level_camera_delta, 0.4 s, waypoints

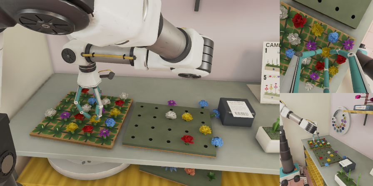R -180 537 711, 0 100 0, -30 0 -95, 28, tips 0 -24 201, 16 9 200, -16 9 199. Base. Camera 604, 0 52 86, 100 -1 0

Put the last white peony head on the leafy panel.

R562472508500501500529t500490498i514508500m486508500 B500500500
